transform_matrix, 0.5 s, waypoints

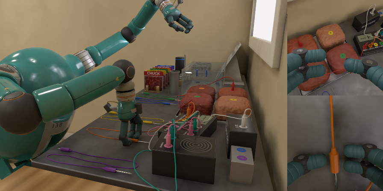R 514 -130 0, 7 6 -100, -2 100 6, 20, tips 0 -19 129, 12 18 131, -12 18 130. L 598 289 349, 66 -35 -67, -47 -88 0, 22, tips 0 20 130, 12 -19 131, -12 -20 131. Base. Camera 803 -780 346, -34 90 -26, 94 35 -1
right matrix: -0.997 -0.021 0.073 0.514 -0.017 0.998 0.059 -0.130 -0.074 0.058 -0.996 0.000; gripper: 0.020; thumb: 0.000 -0.019 0.129; index: 0.012 0.018 0.131; middle: -0.012 0.018 0.130
left matrix: 0.586 -0.474 0.657 0.598 -0.315 -0.880 -0.355 0.289 0.746 0.001 -0.666 0.349; gripper: 0.022; thumb: 0.000 0.020 0.130; index: 0.012 -0.019 0.131; middle: -0.012 -0.020 0.131
base: 0.000 0.000 0.000

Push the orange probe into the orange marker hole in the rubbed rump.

right matrix: -0.997 -0.024 0.073 0.514 -0.019 0.998 0.060 -0.131 -0.074 0.058 -0.996 -0.001; gripper: 0.006; thumb: 0.000 -0.013 0.129; index: 0.012 0.009 0.131; middle: -0.012 0.008 0.130
left thumb: 0.000 0.021 0.129; index: 0.012 -0.020 0.131; middle: -0.012 -0.019 0.131
base: -0.001 0.000 0.000
